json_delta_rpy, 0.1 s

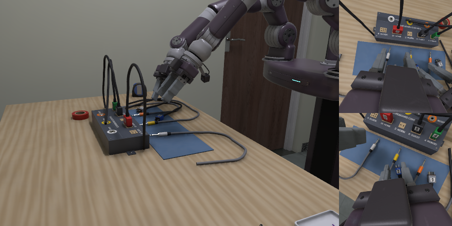R 626 -51 90, 45 44 -78, 70 -72 -1, 32. L 637 76 134, 66 6 -75, 10 -99 1, 50. Camera 839 950 366, -23 -92 -31, -97 24 1

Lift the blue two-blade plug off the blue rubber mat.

{"right": {"position": {"x": 1.5, "y": 0.8, "z": -3.3}, "rotation": {"roll": 0.0, "pitch": -0.1, "yaw": 0.2}}, "left": {"position": {"x": -8.5, "y": 9.7, "z": 4.1}, "rotation": {"roll": 0.0, "pitch": -0.3, "yaw": -3.5}}}
